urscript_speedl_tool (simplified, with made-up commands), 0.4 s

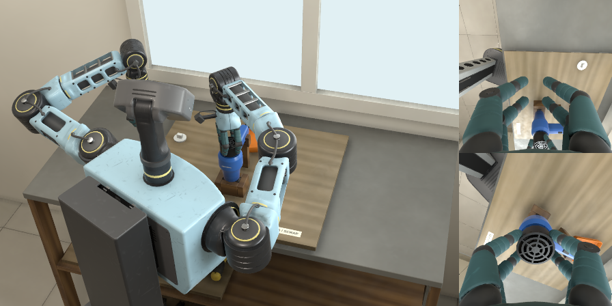R -62 1248 1466, 0 100 0, -20 0 98, 38, tips 19 -27 130, 19 28 131, -19 28 131, -19 -28 131. L -306 1187 1519, 0 100 0, 30 0 95, 22, tips 19 19 131, 19 -19 131, -19 -19 131, -19 19 131. Base. Camera 1444, -3 66 75, 100 5 0

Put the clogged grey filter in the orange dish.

right: speedl(in_tool([-0.001, 0.001, -0.020, 0.00, 0.00, -0.06]), a=5)
right: rq_move(201)
right: set_thumb([0.000, 0.000, 0.000])
right: set_index([0.000, 0.000, 0.000])
right: set_middle([0.000, 0.000, 0.000])
right: set_ring([0.000, 0.000, 0.000])
left: speedl(in_tool([0.000, 0.000, 0.000, 0.00, 0.00, 0.00]), a=5)
left: rq_move(204)
left: set_thumb([0.000, 0.000, 0.000])
left: set_index([0.000, 0.000, 0.000])
left: set_middle([0.000, 0.000, 0.000])
left: set_ring([0.000, 0.000, 0.000])
set_base([0.000, 0.000, 0.000])
